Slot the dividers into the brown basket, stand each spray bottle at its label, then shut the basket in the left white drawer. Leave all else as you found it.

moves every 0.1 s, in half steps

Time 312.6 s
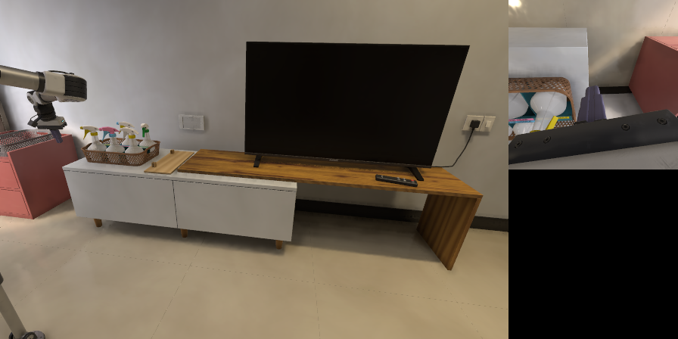C522 R254595558498597525400500494000e329522493

hold
hold
hold
hold
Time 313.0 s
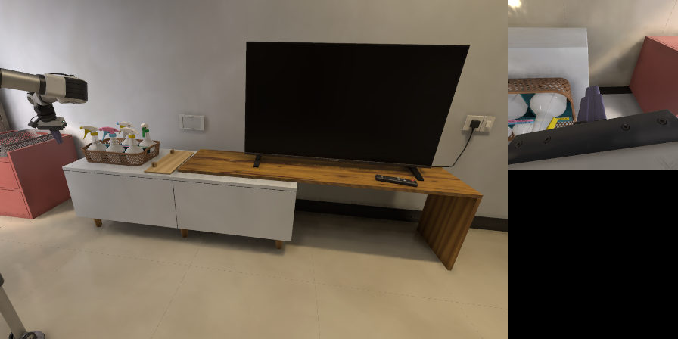C522 R254596558498597525400500494000e329523493

R499512497499502497500
R497526497496506492500
R491550495492512488500
R490570492487516482500
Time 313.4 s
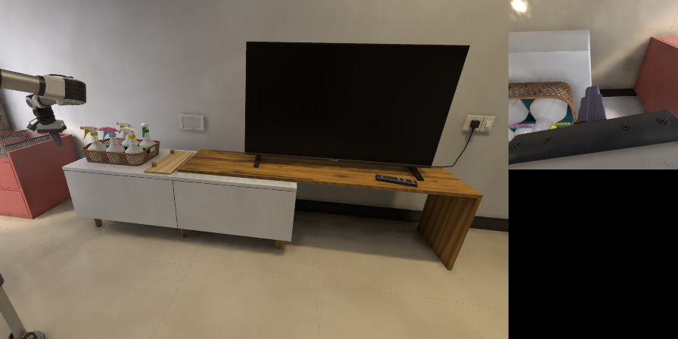C522 R253601557504597522400505498000e325526495

R487586489485518477500e430528538
R484596485484520475500e417534539
R484600485482520474500e408542534
R484600485481520476500e403548526
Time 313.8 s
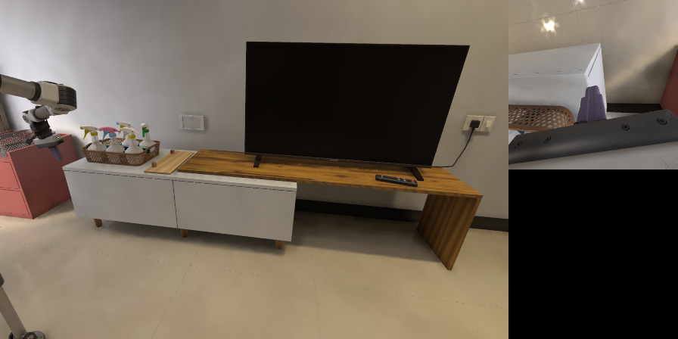C522 R250621555524597509403523510000e308533503

R484588485482518478500e403544519
R485576488484514481500
R490554492488508487500
R493534495492506493500
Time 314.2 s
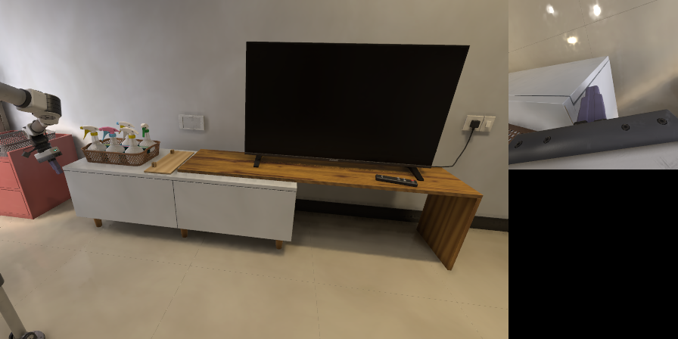C522 R247637552537593494409537516000e290542505

R496516499
hold
R500500500
hold
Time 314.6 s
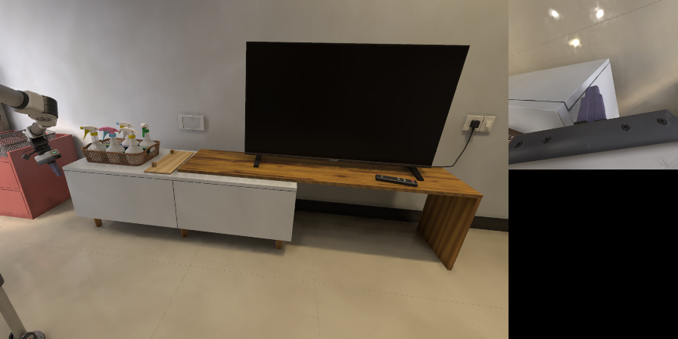C522 R247639552538592492409539517000e287543505

hold
hold
hold
R502500501
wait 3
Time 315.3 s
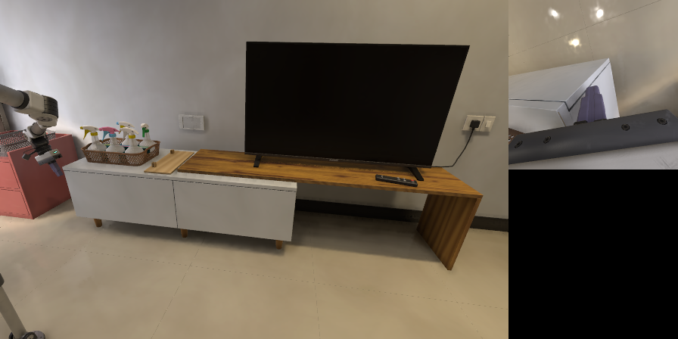C522 R247639552538592493409539517000e287543505

R510500497
R528502493
R541504492
R541504492
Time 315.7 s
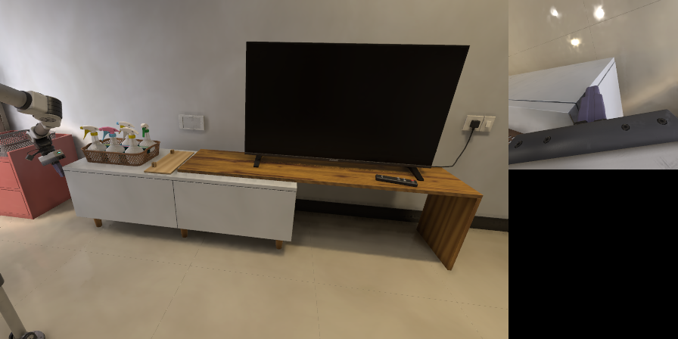C522 R252639551537592493409538517000e292543504

R534502494
R539502493
hold
R536502494
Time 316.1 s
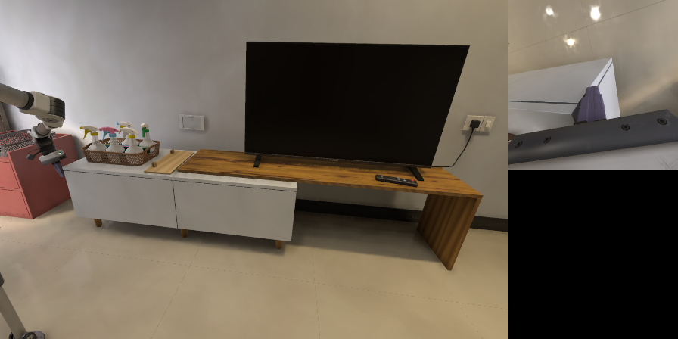C522 R252639550534594494407534516000e296543503

hold
hold
R540502491
R539502487
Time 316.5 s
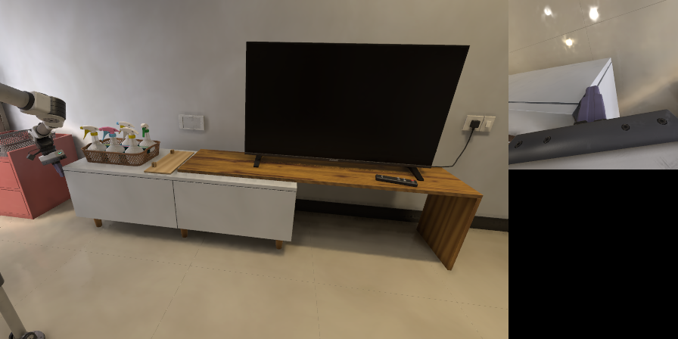C522 R252639550532594495407533516000e297543502

R537502482
R536504473
R533504463
R533504459
